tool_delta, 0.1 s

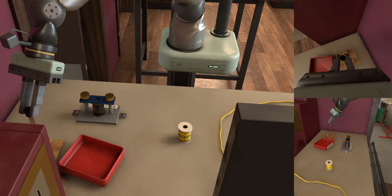R -263 443 500, -21 82 -53, -93 0 37, 17. Camera 601, 0 63 78, 100 -1 0

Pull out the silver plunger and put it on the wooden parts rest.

R507509541501501499483
